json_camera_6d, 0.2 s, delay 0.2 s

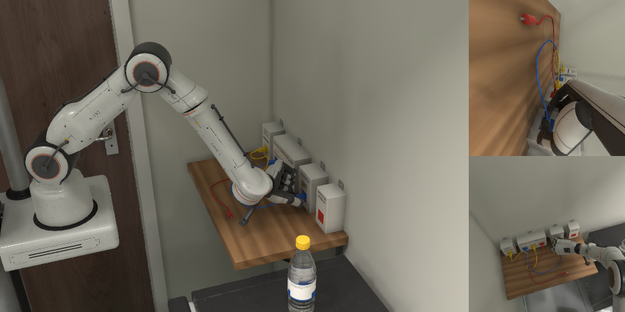R 201 130 1637, 81 36 47, -29 -45 84, 1, tips 26 50 155, 27 81 157, 9 64 89, -14 60 80, -31 59 73. Base. Camera 936, -4 -88 -47
{"arm": {"position": [0.201, 0.130, 1.637], "rotation": [-0.515, 0.819, 0.254, -0.294, -0.447, 0.845], "gripper": 0.001, "thumb": [0.026, 0.050, 0.155], "index": [0.027, 0.081, 0.157], "middle": [0.009, 0.064, 0.089], "ring": [-0.014, 0.060, 0.080], "little": [-0.031, 0.059, 0.073]}, "base": [0.000, 0.000, 0.000]}

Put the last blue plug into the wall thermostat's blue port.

{"arm": {"position": [0.198, 0.131, 1.639], "rotation": [-0.514, 0.819, 0.255, -0.294, -0.448, 0.844], "gripper": 0.000, "thumb": [0.029, 0.085, 0.134], "index": [0.033, 0.049, 0.134], "middle": [0.009, 0.063, 0.090], "ring": [-0.015, 0.060, 0.079], "little": [-0.030, 0.059, 0.073]}, "base": [0.001, 0.000, 0.000]}
